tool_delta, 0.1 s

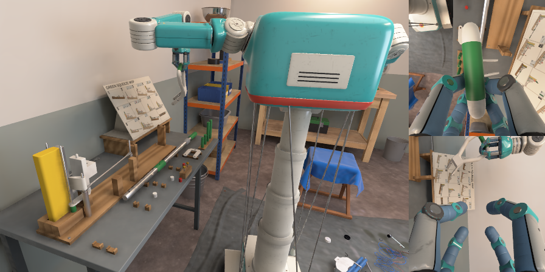R 272 116 1276, -99 10 -10, -14 -65 75, 37, tips 0 -25 124, 25 0 123, 0 25 123, -26 0 123. L -104 129 1148, 0 100 4, -83 2 -56, 0, tips 0 6 120, 5 0 119, 0 -5 120, -6 0 119. Base. Camera 584, 2 37 93, 100 -4 0

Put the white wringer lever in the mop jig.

R501492527493499516501t500500500i500500500m500500500r500500500 L494450495500501498500t500482487i475500480m500527478r524500480 B500500500
